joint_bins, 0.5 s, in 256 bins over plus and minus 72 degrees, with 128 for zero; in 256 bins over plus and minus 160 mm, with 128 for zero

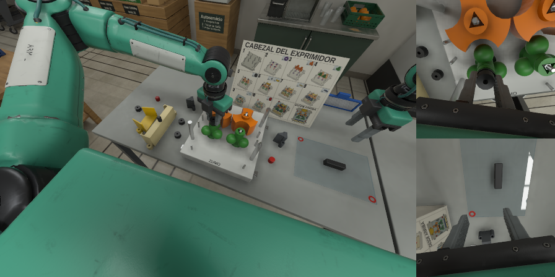R joints 112 62 -112 109 -81 85 -50, 541 -347 1000, -1 0 -100, -100 -9 1, 59. L joints 106 37 -106 122 97 -78 60, 462 115 970, 0 0 -100, -39 -92 0, 29. Torso joints 610. Base. Camera 121 21 1387, 51 17 -84, 32 -95 0

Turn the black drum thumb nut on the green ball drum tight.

128 128 128 128 128 128 128 137 125 129 131 128 127 125 24 1 128 128 128 128
